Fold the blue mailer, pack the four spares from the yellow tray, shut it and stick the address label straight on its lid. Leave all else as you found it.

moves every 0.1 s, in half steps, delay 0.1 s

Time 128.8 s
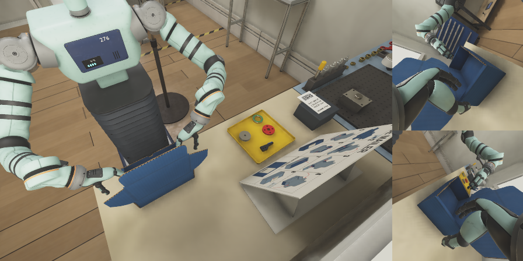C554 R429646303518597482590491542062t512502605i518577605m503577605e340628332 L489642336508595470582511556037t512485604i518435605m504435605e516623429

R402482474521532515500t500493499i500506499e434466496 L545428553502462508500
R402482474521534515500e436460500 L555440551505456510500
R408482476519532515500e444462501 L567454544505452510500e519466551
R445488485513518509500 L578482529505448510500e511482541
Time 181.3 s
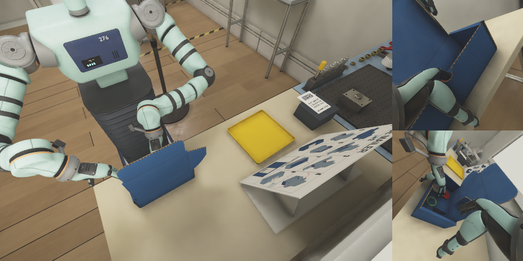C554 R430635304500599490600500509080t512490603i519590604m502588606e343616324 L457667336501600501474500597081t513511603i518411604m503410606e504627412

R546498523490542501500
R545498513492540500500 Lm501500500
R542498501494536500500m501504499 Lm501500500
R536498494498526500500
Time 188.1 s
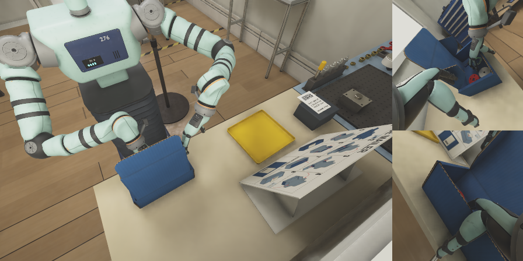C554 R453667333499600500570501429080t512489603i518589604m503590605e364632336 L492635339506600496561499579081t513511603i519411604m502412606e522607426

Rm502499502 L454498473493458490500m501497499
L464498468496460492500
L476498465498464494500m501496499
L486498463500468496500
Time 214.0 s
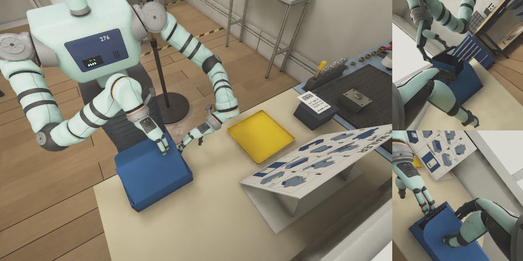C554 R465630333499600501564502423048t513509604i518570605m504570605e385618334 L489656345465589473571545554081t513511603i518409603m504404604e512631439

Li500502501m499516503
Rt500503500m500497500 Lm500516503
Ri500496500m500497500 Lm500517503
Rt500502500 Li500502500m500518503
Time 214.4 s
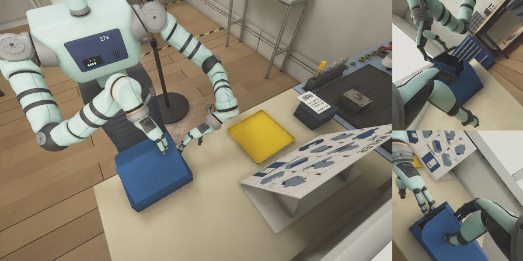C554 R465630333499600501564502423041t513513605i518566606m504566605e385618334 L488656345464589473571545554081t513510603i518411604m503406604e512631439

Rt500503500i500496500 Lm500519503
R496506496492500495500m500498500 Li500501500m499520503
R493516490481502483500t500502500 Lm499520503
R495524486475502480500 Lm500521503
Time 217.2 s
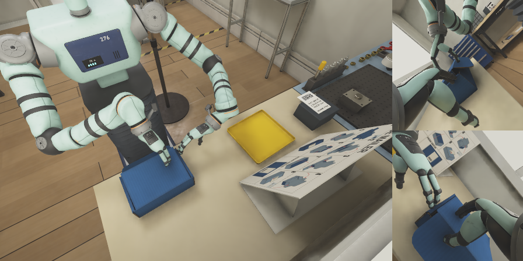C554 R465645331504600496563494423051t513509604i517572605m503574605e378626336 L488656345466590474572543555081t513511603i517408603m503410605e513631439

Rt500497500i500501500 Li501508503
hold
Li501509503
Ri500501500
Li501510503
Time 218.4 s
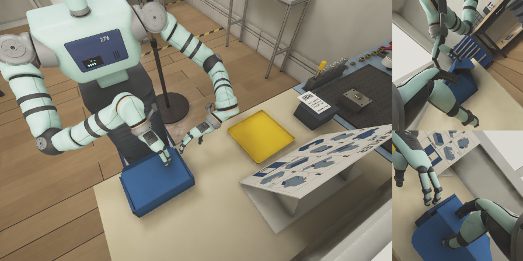C554 R465646331504600496563494423055t513505604i518573605m503573605e378626336 L489654346466591475572542555081t513511603i518421606m503411605e514630439

L498488470i499491498
L491506485
L492514497500500498500i500497499
Rm500499500 L496518500
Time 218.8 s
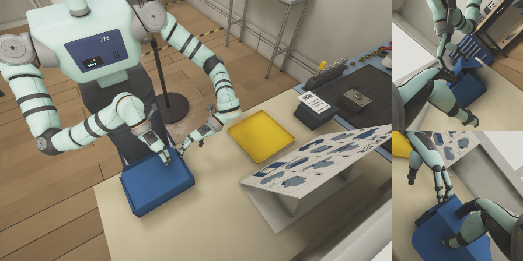C554 R465645331504600496563494423055t513505604i518573605m504573605e378626336 L489652340467591475572542555081t513510603i518412605m503410605e513628433

L498518502
L498514502
R496486498498502500500 L496516500
R494470496498502498500m500499500 L496516500m500504501
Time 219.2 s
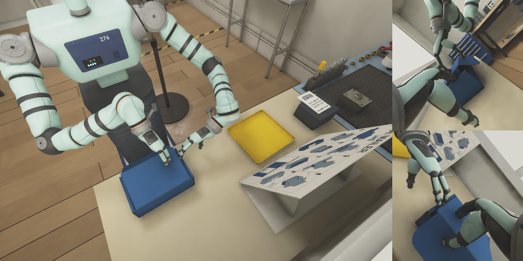C554 R464645331504600496563494423055t513505604i518573605m503573605e378626336 L489655340466591474572542554081t513510603i518409603m503407604e512630434

R496462498502500500500m500500499 L496514500i500504502
R498462498504500504500m500501500 Li500506502m500507502
R500462494506500506500m500501500 L496512498m500508503
R501460492506500506500 Li500508503m500509503
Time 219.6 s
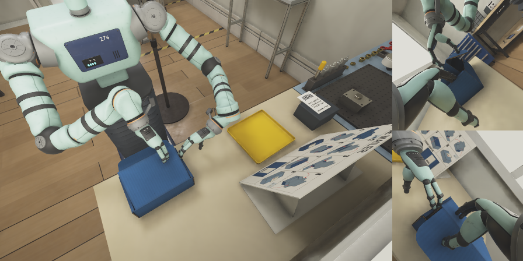C554 R464638331503600496563495422055t513505604i518573605m503573605e380624335 L489656340465590473572544554081t513511603i518407602m503405603e512631434

R503464492 Lm500510503
R503468492500500498500 Li499509503m500511503
R501480492 Li499509503m500512503
Li499510504m500512503
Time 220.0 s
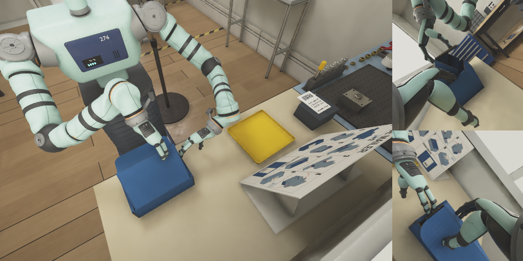C554 R465631329501600499563498422056t513505604i518573605m503573605e383619334 L489656340465590473572544554081t513511603i518408603m503406604e512631433

Lm500513502
Li500510503m500513502
hold
Li500509503m500512503
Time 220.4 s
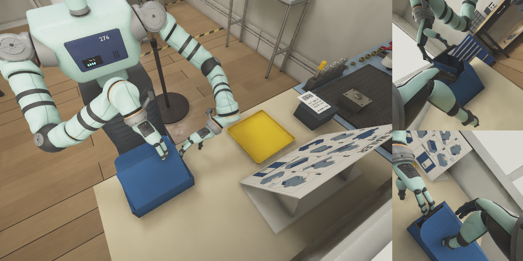C554 R465630329502600498563498422056t513505604i518573605m503573605e383619334 L489655340465590473572545554081t513510603i518411604m503409604e511631433

Lm500512503
hold
Lm500513502
R498498498
hold
R500498498
Lm500513502
hold
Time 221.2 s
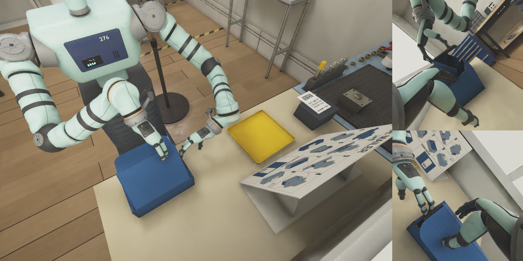C554 R465630328502600498563498422056t513505604i518573605m503573605e383619334 L489655340465589473572545554081t513510603i518411604m503409605e512631433

Lm500514502
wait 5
R496502500490500493500
R496508502481500485500 Lm501515502
R496508502479500481500e470516494
R496510502477500481500t500501500
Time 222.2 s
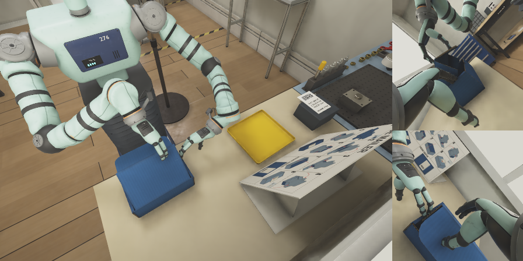C554 R465631329507599491562489423056t513504604i518573605m503573605e381621334 L489655340465589472572545554081t513510603i518411604m503410605e512631433

R498514498475500480500
R503516492477500479500t500502500
R507520486489498491500
R511524479504498504500t500503500
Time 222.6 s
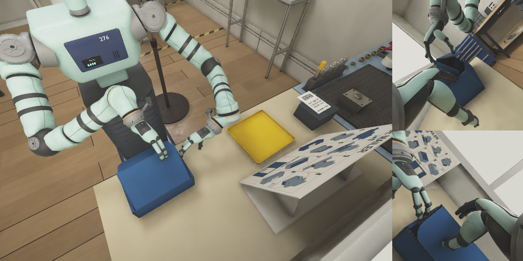C554 R465634328522594473559466427057t513503604i518573605m503573605e375624333 L489655340465589472571545554081t513510603i518411604m503410605e512631433

R513524477515500511500t500504500 Li501508502
R513524477519500515500
R507514486513500509500t499505500 Lm501515502
Rt499506501
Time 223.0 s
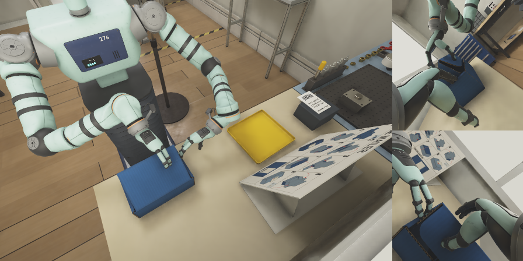C554 R467639324515597482562476425058t513502604i518573605m503573605e376623333 L489655340465589472571545554081t513510603i518412604m503410605e512631433

R500500496500500500500t499507501 Li500507502
Lm500515502
Rt499508500
hold
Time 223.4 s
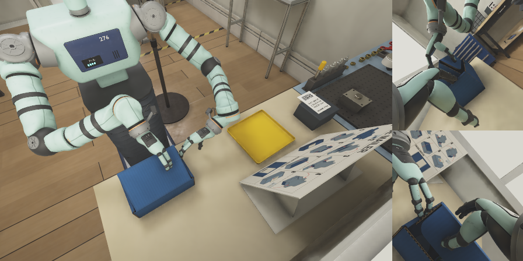C554 R468640323514598484562478424058t513503605i518573605m503573605e377622333 L489655340465589472571545554081t513510603i518412605m503410605e512631433

Rt498508500 Li500506501
hold
Lm501515502
Li501505501
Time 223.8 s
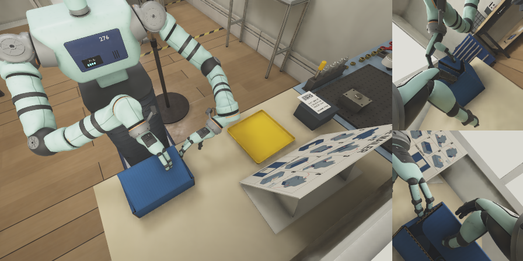C554 R468640323514598484562478424056t513505604i518573605m503573605e377622333 L489655340465589472571545554081t513510603i517412605m503410605e512631433

R500502498 Li501505501
R500510500502500502500 Li501504501
R500516500504500506500 Li501504501
R500518498504500506500 Li501503500
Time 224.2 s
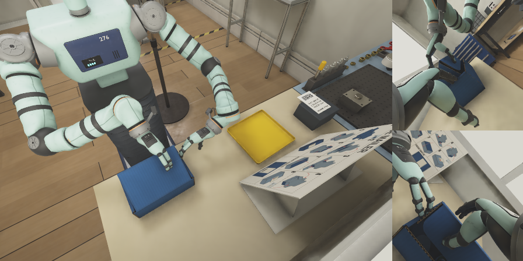C554 R468641323513598484562479424055t513505605i518573605m503573605e377622333 L489655340465589472571545554081t513510603i518412605m503410605e512631433

R498518500504500504500 Li501502500
R496516504504500502500e496500498 Li501502500
R494514506506498504500 Li501502500m501515502
R495508508513498509500 Li501501500
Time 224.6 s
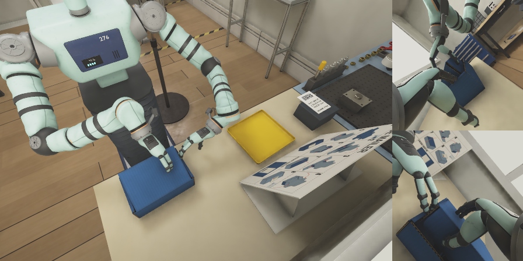C554 R467644324511599487562483423057t512505605i518574605m503575605e377623333 L489655340465589472571545554081t513510603i518412604m503410605e512631433

R495506510517500513500 Li501500499
R496504506511500509500i500498500m500496501
R498502502504500506500i500497500 Li500500499
Ri500496500m501494501 Li500500499
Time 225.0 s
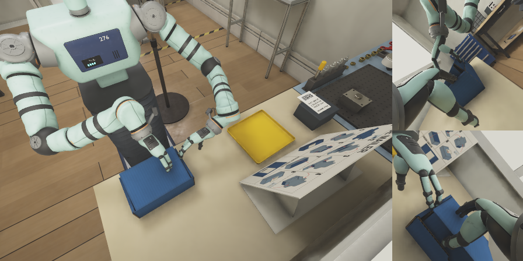C554 R466645326505600494563493423059t512505605i518576605m503577605e378622333 L489655340465589472571545554081t513510603i518411604m504410605e512631433

Rt500506500m501493501 Li500500499
Li500499499
Rm500492500 Li500499499
Ri500497501m500491500 Li500499499m500516502
Li500499499
Rm501490500 Li500499498
Rm501490499 Li501498498m500517501
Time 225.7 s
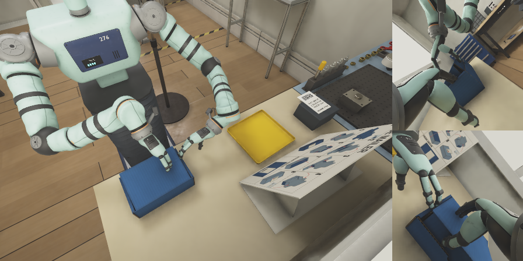C554 R466645326504600494563493423057t512505605i518574606m503576606e378622333 L489655340465589472572545554081t513511603i518410604m503409605e512631433

R498504502508500505500t500501500i500503500m501496499
R496504506521500517500t500499501i500505500m501498500 Li501500500
R493504510530498524500t500498500i500506499m500499500 Li500502501m501518502
R487508511521498517500t500497500m500500501 Li500503502m500519503
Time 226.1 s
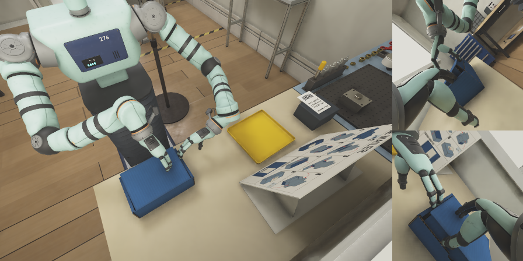C554 R465645327499600501563502422058t512504605i518576606m504575605e380621334 L489656340465590472572544554081t513511603i518408602m503409604e512631433

R483514509t500496499m500501500 Li500502502m500519503
R486516505502500502500i500501500m500501500 Li499503502m500519503
R494512502t500497500m500501500 Lm500520503
Rm499502500 Li499504502
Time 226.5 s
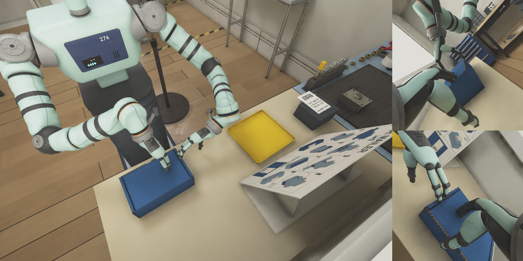C554 R463648329492599510563513424065t512501604i518580605m504577605e380622334 L489655340465590473572544554081t513511603i518408603m504409605e512631433

hold
Rm499502500 Li500504501
Rm499503501 Lm500520502
Li500504501
Rm499504501 Li500505502
hold
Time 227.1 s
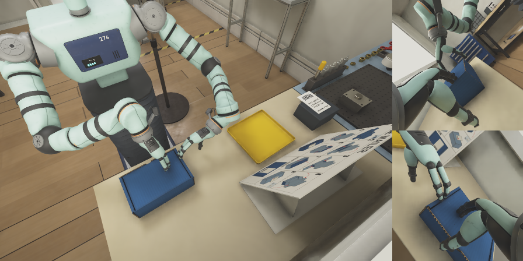C554 R463648329492599510563513424067t512499605i517580605m503577605e380622334 L489655340465590473572545554081t513510603i518410603m503410605e512631433

Rm500504500
Rm500505500
Li500505501m501520502
hold
Rm500505501 Lm501520502
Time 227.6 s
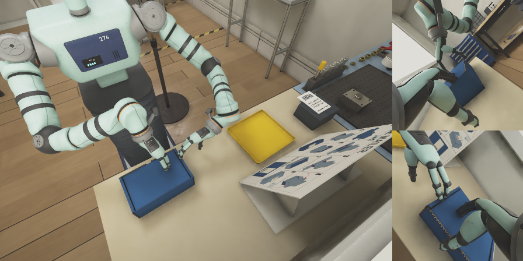C554 R463648329492599510563513424067t512499605i518580605m503578605e380622334 L489655340465589472572545554081t513510603i518410604m503410605e512631433

Rm500506501 Li500505502
hold
Li500506501
Rm500506500 Li500507501m500521502
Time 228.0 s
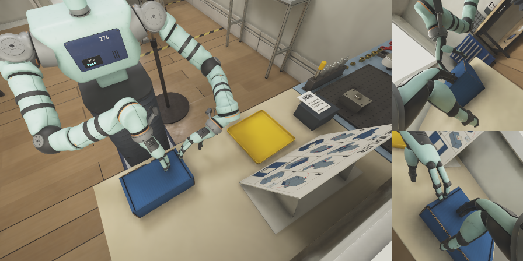C554 R463648329492599510563513424068t512499605i518580605m503579605e380622334 L489655340465589472572545554081t513510603i518410604m503410605e512631433

hold
Rm500506500 Li500508502
Rm500507500 Li500509503
Li500510503
Li500512503
Li500513503m501519502
Lm501519501
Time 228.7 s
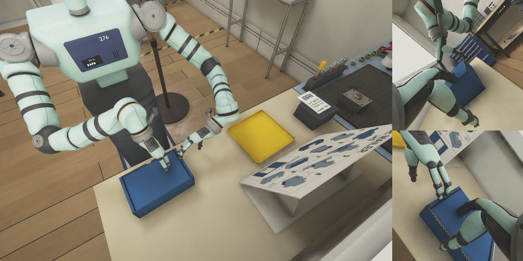C554 R462648329492599510563513424068t512499605i518580605m504579605e380622334 L488655340465589472572545554081t513510603i518413605m503412606e511631433

Rm499507501 Lm501518501
Li500513502
hold
Lm501517501
hold
hold
Rm499507500 Lm501516501
hold
Lm501515501
hold
Rm499508500
Lm501515501
Lm501514501
hold
hold
Li499512503
Lm501513502
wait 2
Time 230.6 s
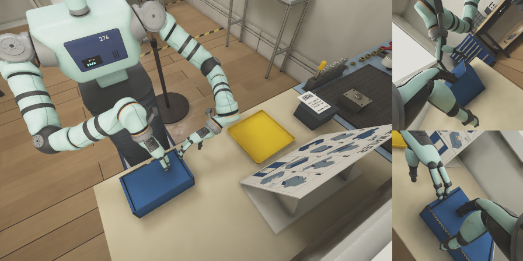C554 R463648330492599510563513424068t512499605i518580605m503579605e380622334 L488655340465589472572545554081t513510603i517413605m503411605e511631433

hold
hold
Rm500508499
hold
hold
Lm501513501
Li500513502
Rm500507501
Rm500506501
Li500513503
Lm501512502
hold
Rm500505501
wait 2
Lm501512502
Rm500505500
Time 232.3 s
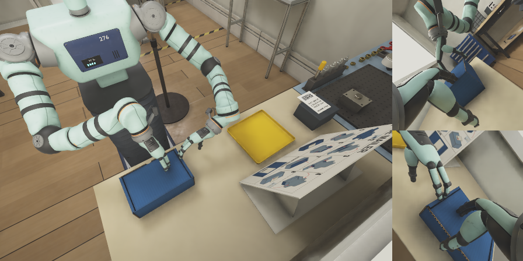C554 R463648329492599510563513424069t512499605i518580605m503580605e380622334 L489655340465589473571545554081t513510603i518413605m504410605e512631433

hold
hold
Rm500504500
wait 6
Rm500503501
hold
hold
hold
Lm500511502
hold
hold
hold
hold
Rm500502501
hold
hold
Rm500502500
hold
hold
Lm501511501
hold
hold
hold
L500518502
hold
hold
R500468498t501497500i500502500m499505501 L504500504499502488500t500493501i500513503m500507501
R500432498t501492499i500506500m499511501 L508486507491502479500t500487502i500513502m500503501
R500414502t500491499i500508500m500509500 L517488513478506465500t500483501i500514500m499500500
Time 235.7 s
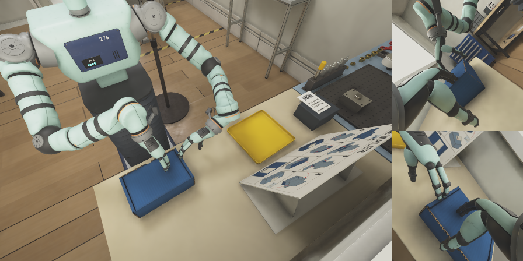C554 R463646329492599510563513424070t512498605i518580605m503582606e381621333 L489655340467590472573544553081t513509603i518414605m504412605e512630434

R498416504i500506499m500504499 L523494517467510454500t499486501m500497500
R496446504 L523496517463512450500t500488500i500507499
L525498516465514450500t500488500i500510500
L525500514467514448500t500499500i500502500m500501500
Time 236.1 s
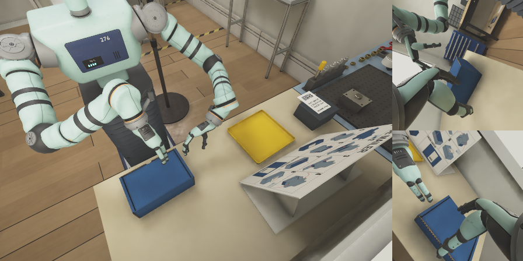C554 R463630329492599510563513424080t512489603i518587605m503590605e384613330 L495653342492587452587530539059t513492605i518429605m503411606e513631441

L525500514469514446500t500494499i500504500m500505500
L525498516473516446500t500498500i500504500m500504500
L525496516477518445500m500508500
L523494517478518443500t500498500i500505500m500511500
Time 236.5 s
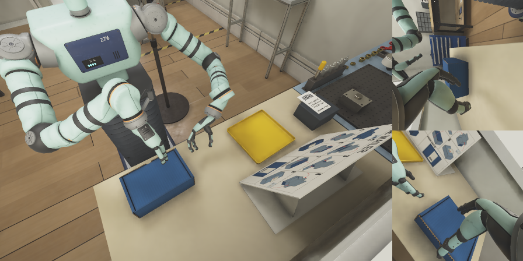C554 R463630329491599511563514424080t512489603i518587605m503590605e384612330 L502653345518571432597499525047t513485604i518435605m504415606e512634449

L521494517480518443500t500498500m500511500
L521494517484520443500t500498500m500511500
L519492517486522443500m500512500
L519490517490522442500m500512500e499500520
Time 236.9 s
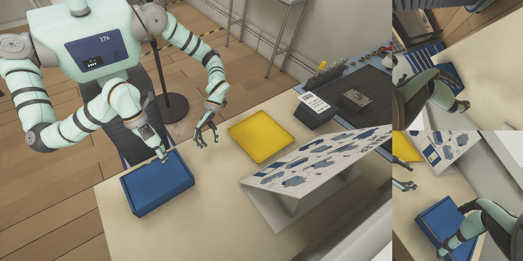C554 R463630329491599511563514424080t512489603i518587605m503590605e384612330 L508651348533548419591460513037t513483605i518440605m504427606e512634455

L517492519494522442500t500494499i500504499m500501499
L515492517496524442500t500499500i500499500m500502500
L513492517498524442500i500499500m500503500
L511490517502526442500
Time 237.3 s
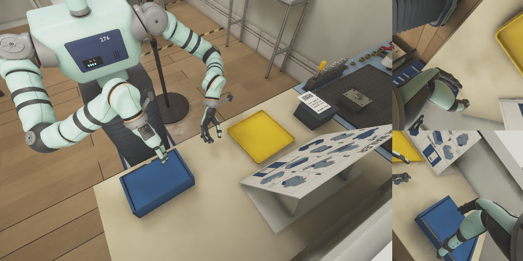C554 R463630329491599511563514424080t512489603i518587605m503590605e384612330 L513649351534528410566425502029t513480604i518442605m504435605e513632460

L511492519505526444500e509484513
L509494519508528443500t500501500e509484511
L507494518511526447500e512480507
L511496519512512461500e510484505
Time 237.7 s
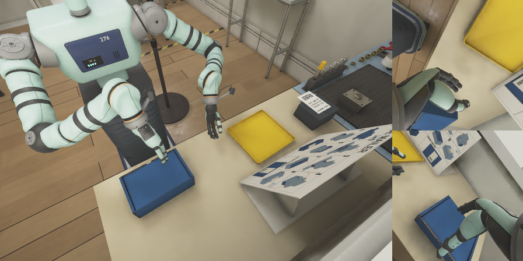C554 R463630329491599511563514424080t512489603i518587605m503590605e384612330 L515648355524518405526404489029t513481605i518440605m504439606e515628464

L511498521510500475500
L507498514507496488500
L500498504
hold
